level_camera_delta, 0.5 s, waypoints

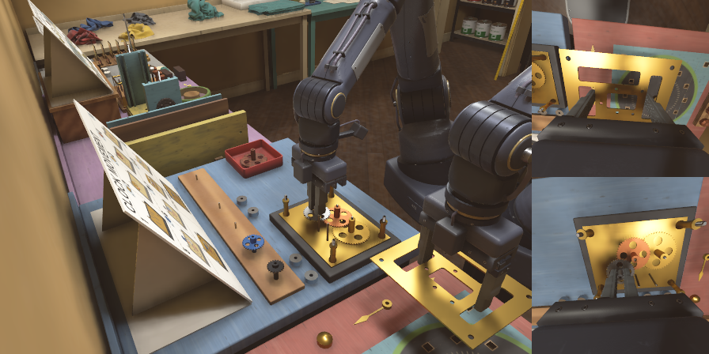R 75 496 639, 0 100 0, 50 0 -87, 11. L 240 448 400, 0 100 0, 50 0 -87, 88. Base. Camera 553, -3 55 83, 100 5 0

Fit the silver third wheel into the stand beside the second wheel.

R500501500500500500515 L500499500500500500490 B500500500
